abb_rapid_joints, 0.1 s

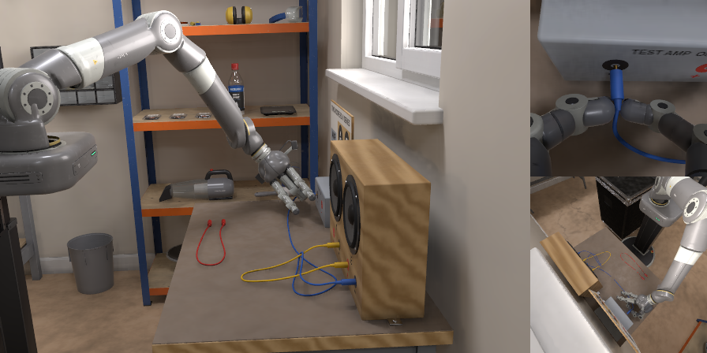R joints -47 66 -5 78 114 -37 35, 703 401 44, 68 -13 -73, -10 -99 8, 4, tips 0 -16 158, 30 121 160, 0 12 161, -30 125 156. Torso joints 834. Camera 500 -1142 537, 5 96 -26, 100 -6 -3
MoveAbsJ [-47.0,66.1,-4.8,78.4,114.0,-37.0,34.9], vmax, fine, tool0;
g_MoveTo 4.4;
Set_thumb [0.0,-15.9,158.4];
Set_index [30.3,121.4,160.0];
Set_middle [0.0,11.8,160.8];
Set_ring [-30.3,124.9,156.5];
Set_torso [834.1];

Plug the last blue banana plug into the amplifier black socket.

g_MoveTo 0.3;
Set_thumb [0.0,-2.7,149.9];
Set_index [30.3,117.3,163.6];
Set_middle [0.0,-9.0,146.7];
Set_ring [-30.3,117.6,162.8];
